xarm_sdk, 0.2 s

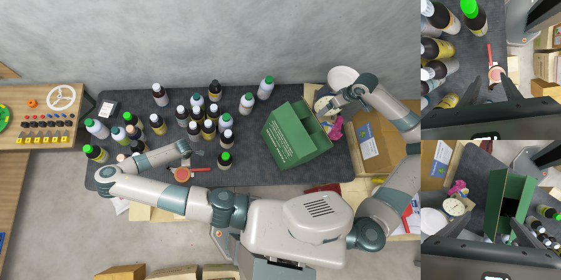R 632 -219 1263, 6 3 -100, -54 84 0, 116. L 313 454 1025, 0 -1 -100, -97 -25 0, 56. Base. Camera 39 260 2279, 32 7 -95, 18 -98 -2
right.set_servo_cartesian([632.0, -219.0, 1262.7, -179.8, 3.8, -147.2])
right.set_gripper_position(771)
left.set_servo_cartesian([312.7, 454.0, 1025.1, 179.9, -0.3, -75.8])
left.set_gripper_position(372)
base.move(0.0, 0.0, 0.0)

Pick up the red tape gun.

right.set_servo_cartesian([631.7, -219.1, 1262.8, -179.8, 3.8, -147.2])
left.set_servo_cartesian([312.1, 452.9, 990.6, 180.1, -0.2, -76.0])
base.move(0.1, 0.2, 0.0)
